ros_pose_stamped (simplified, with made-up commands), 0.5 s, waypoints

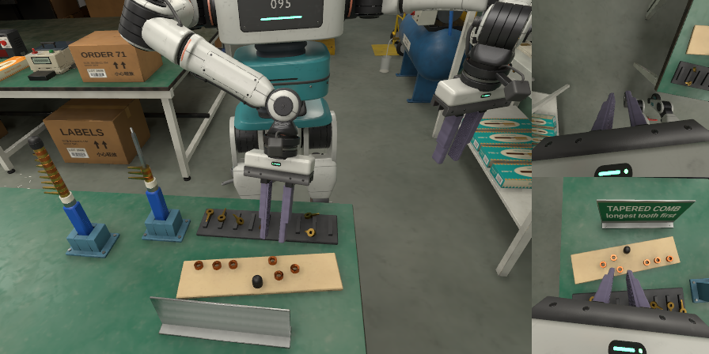R 561 -43 77, 38 -13 -92, -32 -95 0, 28. L 457 324 177, -10 -3 -99, 21 -98 0, 26. Base. Camera 1028 -31 590, -79 -3 -62, 1 100 -6
right_pose: {position: {x: 0.5609, y: -0.0429, z: 0.0770}, orientation: {x: 0.966, y: -0.159, z: 0.203, w: 0.033}}
right_gripper: {position: 0.0281}
left_pose: {position: {x: 0.4565, y: 0.3238, z: 0.1773}, orientation: {x: 0.993, y: 0.105, z: -0.053, w: 0.007}}
left_gripper: {position: 0.0259}
base: {forward: 0.0000, left: 0.0000, turn_left: 0.000}

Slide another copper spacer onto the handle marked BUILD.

right_pose: {position: {x: 0.5812, y: -0.0498, z: 0.0339}, orientation: {x: 0.966, y: -0.159, z: 0.202, w: 0.033}}
left_pose: {position: {x: 0.4567, y: 0.3236, z: 0.1772}, orientation: {x: 0.993, y: 0.105, z: -0.053, w: 0.007}}
base: {forward: -0.0001, left: 0.0000, turn_left: 0.000}
